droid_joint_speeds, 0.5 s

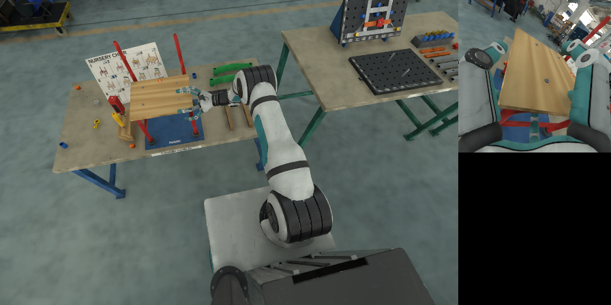R joints -1 75 72 96 75 -35, 725 251 271, 22 96 -16, 90 -27 -35, 140, tips 0 -78 147, 74 -24 146, 46 63 146, -46 63 147, -74 -24 146. Torso joints 806. Base. Head -12 62. Camera 7 174 1033, 46 -10 -88, -21 -98 0

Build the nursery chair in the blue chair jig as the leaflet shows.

[0.10, -0.08, 0.14, -0.07, -0.01, -0.09, 0.12, 0.000, 0.000, 0.000, 0.000, 0.000, 0.000, 0.000, 0.000, 0.000, 0.000, 0.000, 0.000, 0.000, 0.000, 0.000, 0.000, 0.000, 0.000, 0.000, 0.00, 0.00]
